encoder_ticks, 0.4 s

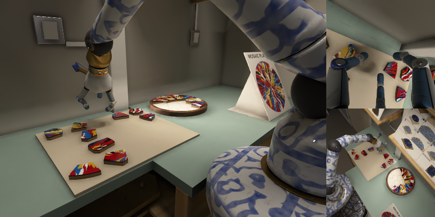R joints -38 42 -29 87 3 28 112, 682 129 84, 50 -14 -85, -11 -99 10, 66, tips 0 -41 147, 35 20 146, -36 20 147. Torso joints 523. Base. Camera 29 421 294, 68 -66 -32, -69 -72 1
1619,2531,1717,3041,2086,2364,3322,66,0,-41,147,35,20,146,-36,20,147,523,0,0,2048

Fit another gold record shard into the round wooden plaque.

1474,2650,1637,2959,2020,2404,3398,66,0,-41,147,35,20,146,-36,20,147,523,0,0,2048
